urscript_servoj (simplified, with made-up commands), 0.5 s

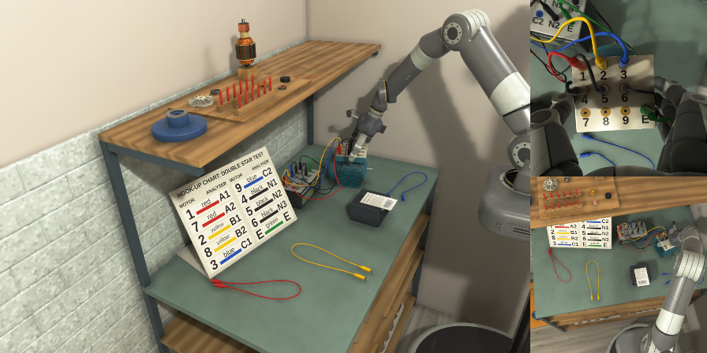R joints 29 41 -3 96 25 35 13, 661 -280 145, 38 6 -92, 17 -99 0, 126, tips 0 -81 174, 30 64 179, 0 68 178, -30 70 178. Torso joints 848. Base. Camera 159 1200 910, 47 -73 -49, -86 -51 -6
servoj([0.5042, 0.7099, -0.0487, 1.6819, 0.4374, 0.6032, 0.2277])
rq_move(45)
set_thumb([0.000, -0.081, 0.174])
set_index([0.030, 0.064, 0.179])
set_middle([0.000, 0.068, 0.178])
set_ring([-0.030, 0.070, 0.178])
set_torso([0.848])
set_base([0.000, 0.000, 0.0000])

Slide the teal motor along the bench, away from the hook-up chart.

servoj([0.5027, 0.7187, -0.0584, 1.6622, 0.4218, 0.6284, 0.2301])
rq_move(44)
set_thumb([0.000, -0.081, 0.179])
set_index([0.030, 0.080, 0.180])
set_middle([0.000, 0.080, 0.180])
set_ring([-0.030, 0.081, 0.180])
set_base([0.000, 0.000, 0.0006])
